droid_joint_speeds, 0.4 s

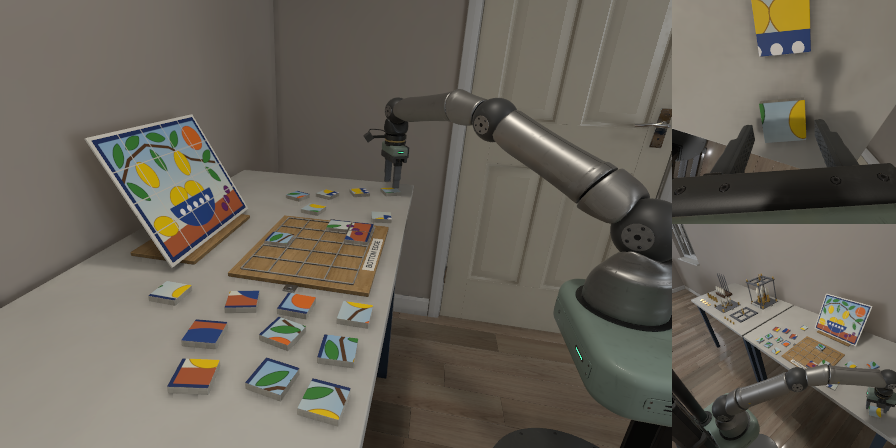R joints 40 61 -12 38 10 81 -74, 552 -495 42, 0 0 -100, 44 -90 0, 66. Torso joints 405. Base. Camera 445 789 415, 20 -90 -38, -97 -23 2

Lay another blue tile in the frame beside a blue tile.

[0.00, 0.01, 0.00, 0.04, 0.00, -0.06, 0.00, 0.40, 0.000, 0.000, 0.000, 0.000]
